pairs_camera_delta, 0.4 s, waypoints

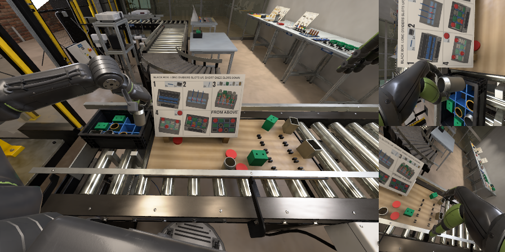R 356 -95 256, 0 68 73, 18 -72 67, 96, tips 15 -12 123, 21 106 124, 4 106 125, -13 107 122, -28 104 102. L -216 -69 538, -43 48 76, -69 38 -62, 26, tips 15 -19 124, 16 -74 125, 6 -45 63, -11 -43 56, -22 -42 51. Base. Head 10 47. Camera 559, 0 -68 -73

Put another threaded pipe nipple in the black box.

R: position x=-1 y=+0 z=-1 thumb thumb_x=+0 thumb_y=+0 thumb_z=+0 | L: position x=-137 y=-38 z=+45 rotation rx=+2.6 ry=+3.3 rz=-0.6 grip=-15 thumb thumb_x=+1 thumb_y=-19 thumb_z=-4 index index_x=+2 index_y=+18 index_z=-4 middle middle_x=+0 middle_y=+0 middle_z=+0 ring ring_x=+0 ring_y=+0 ring_z=+0 little little_x=+0 little_y=+0 little_z=+0 | base forward=+0 left=+0 turn_left=+0.0
